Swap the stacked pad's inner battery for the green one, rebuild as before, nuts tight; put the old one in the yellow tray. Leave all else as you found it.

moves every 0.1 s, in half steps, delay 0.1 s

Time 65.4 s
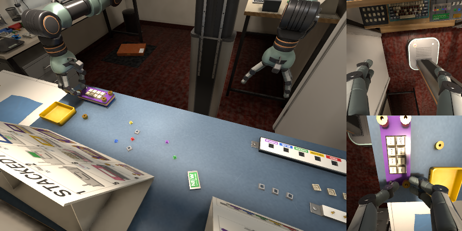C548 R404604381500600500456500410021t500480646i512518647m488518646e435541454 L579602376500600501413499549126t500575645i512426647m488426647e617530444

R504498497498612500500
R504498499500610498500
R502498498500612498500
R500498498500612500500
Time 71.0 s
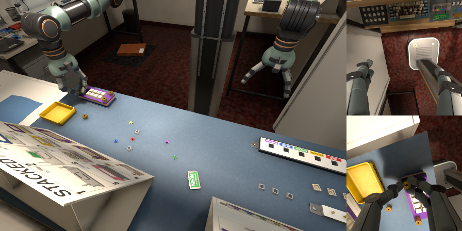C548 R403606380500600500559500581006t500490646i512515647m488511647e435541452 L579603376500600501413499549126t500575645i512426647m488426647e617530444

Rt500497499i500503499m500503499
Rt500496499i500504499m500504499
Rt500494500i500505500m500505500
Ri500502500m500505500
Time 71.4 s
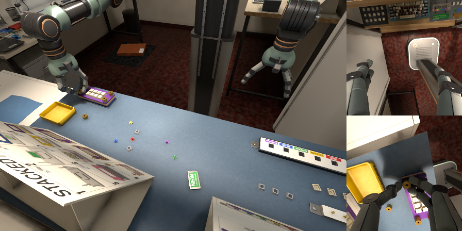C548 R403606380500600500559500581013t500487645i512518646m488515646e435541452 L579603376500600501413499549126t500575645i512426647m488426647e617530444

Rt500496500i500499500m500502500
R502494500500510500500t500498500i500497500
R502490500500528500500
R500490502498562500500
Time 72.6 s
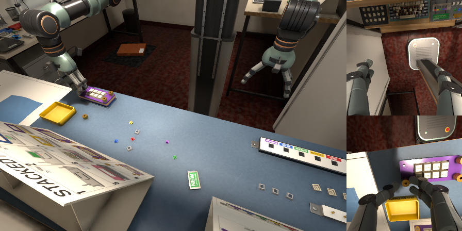C548 R403604381500600500585500447020t500481645i512518646m488518646e434541454 L579603376500600501413499549126t500575645i512426647m488426647e617530444

R504498501500610500500
R504498501500610500500
R504498501498612500500
R504498501498610500500
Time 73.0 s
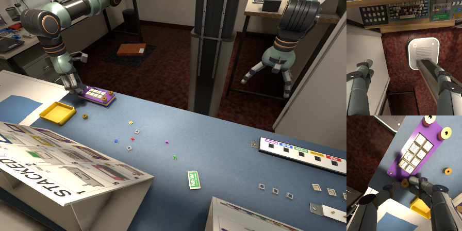C548 R403604381500600500518500402020t500481645i512518646m488518646e434541454 L579602376500600501413499549126t500575645i512426647m488426647e617530444

R504498501500612498500
R504500499500614498500
R504500497500612500500
R504498497500610500500
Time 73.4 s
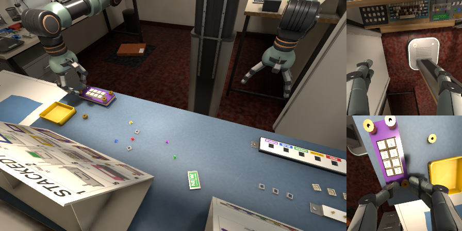C548 R404604381500600500438500421020t500481645i512518646m488518646e435541454 L579602376500600501413499549126t500575645i512426647m488426647e617530444

R502498498500612500500
R502498498500610500500
R502498498500610500500
R502498498500612500500
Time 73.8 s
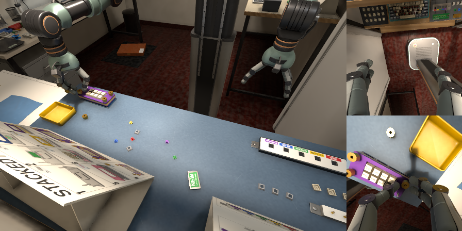C548 R404604380500600500400500493020t500481645i512518646m488518646e435541453 L579603376500600501413499549126t500575645i512426647m488426647e617530444

R500498498500612500500
R500500498500610500500
R500502498500604500500
R500506500500566500500
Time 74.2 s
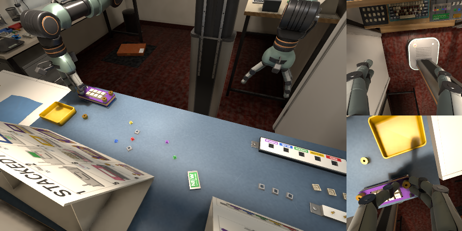C548 R404604380500600500428500570020t500481645i512518646m488518646e435541452 L579602376500600501413499549126t500575645i512426647m488426647e617530444

R500508502
hold
R502500502
hold
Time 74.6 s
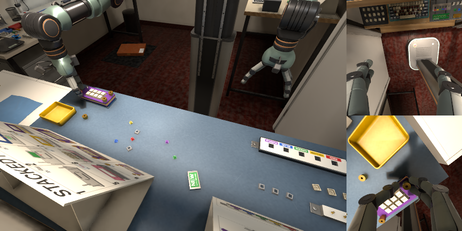C548 R404606380500600500451500587020t500481645i512518646m488518646e436542452 L579602376500600501413499549126t500575645i512426647m488426647e617530444

hold
Rt500504500i500497500m500496500
Ri500496500
Rt500505500i500496500m500496500
Rt500505500i500496500m500501500
Rt500505500i500496500
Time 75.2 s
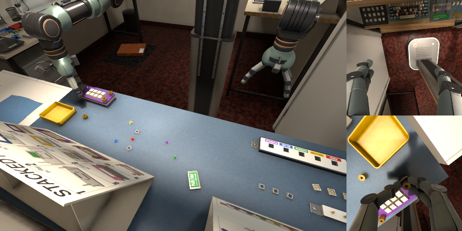C548 R404606380500600500451500587014t500485645i512515646m488516647e436542452 L579602376500600501413499549126t500575645i512426647m488426647e617530444

Rt500505500i500495500
Rt500499500i500495500
Ri500494500
Ri500493500
Ri500493499
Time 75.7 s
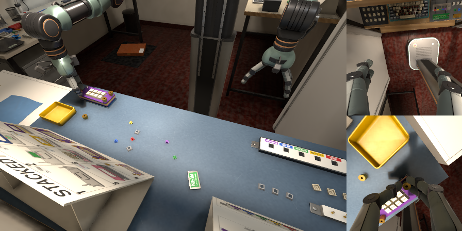C548 R404606380500600500451500587011t500487646i512512648m488518647e436542452 L579602376500600501413499549126t500575645i512426647m488426647e617530444

Rt500503499i500496498m500498499
Rt500509497i500492496m500493498
Rt500514494i500488494m500489496
Rt500515493i500487494m500489496
R502498502500494500500i500487494
R504498501500454500500
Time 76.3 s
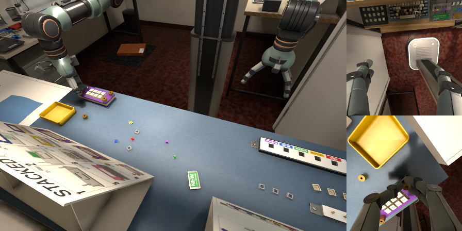C548 R404606380500600500451500587006t500490645i512509647m488516646e436542452 L579602376500600501413499549126t500575645i512426647m488426647e617530444

R505498503500410500500i500489495m500489496
R505496505498392500500i500490496
R503496506498388500500
R503498506500386500500
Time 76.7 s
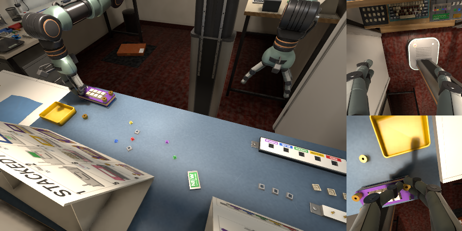C548 R404606380500600500412500548004t500490645i512506646m488516646e436542453 L579603376500600501413499549126t500575645i512426647m488426647e617530444

R501498504500388502500t500511495i500497499m500490497
R499498504500386502500t500513494i500497499m500489496
R497498505500384500500m500488496
R494498503500384500500
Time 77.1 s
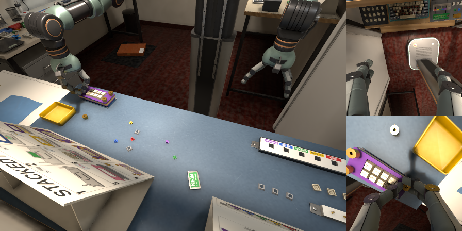C548 R405606381500600500406500466003t500490645i512504645m488516646e436542453 L579603376500600501413499549126t500575645i512426647m488426647e617530444

R494498501498384500500
R494498501498388500500
R494498499500386500500
R494498499500386502500
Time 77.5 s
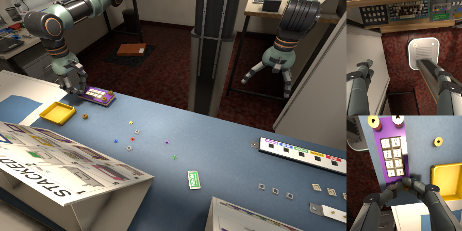C548 R404606382500600500465500406003t500490645i512504645m488516646e435541454 L579602376500600501413499549126t500575645i512426647m488426647e617530444

R493498497498386502500
R495498497500388500500
R497498496500386500500
R499498496500384500500t500512494i500498499m500489496
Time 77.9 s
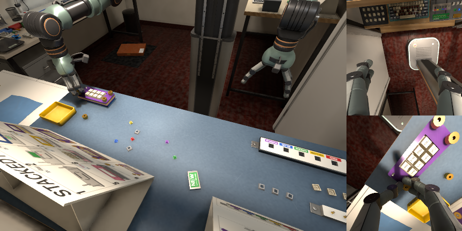C548 R403606381500600500547500412003t500490645i512504645m488516646e435541454 L579602377500600501413499549126t500575645i512426647m488426647e617530444

R499498496500388500500t500514494m500488496
R501498496500388500500
R503498495500386500500m500488495
R505498495500388500500t500514493i500497499
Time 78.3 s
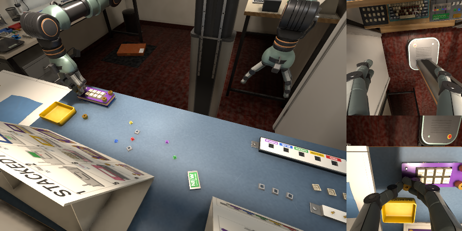C548 R402606381500600500598500480003t500490645i512504646m488516646e434541453 L579602376500600501413499549126t500575645i512426647m488426647e617530444

R507498495500386500500
R509498496500388500500
R510498498500396500500
R508498501500434500500
